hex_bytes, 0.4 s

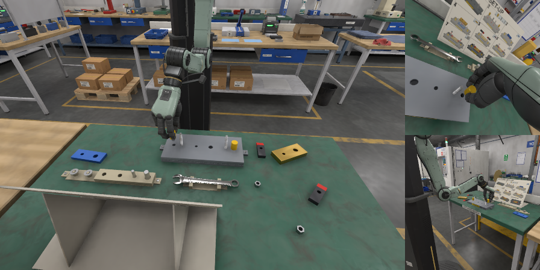R -111 430 554, 0 100 -1, -35 -1 -94, 15, tips 19 37 148, 31 70 151, 8 72 149, -13 51 67. Base. Camera 1367, 0 62 78, 100 0 0

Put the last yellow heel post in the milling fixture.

8057FA851800800800FE7800800800800800800800800800800800800800800800
